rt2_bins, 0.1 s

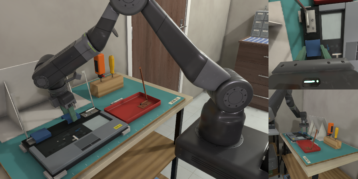R 551 313 872, 0 -21 -98, -100 1 0, 49. Base. Camera -119 666 1325, 60 -67 -43, -75 -67 -1

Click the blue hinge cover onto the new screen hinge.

0 128 113 129 128 127 128 164 128 128 128
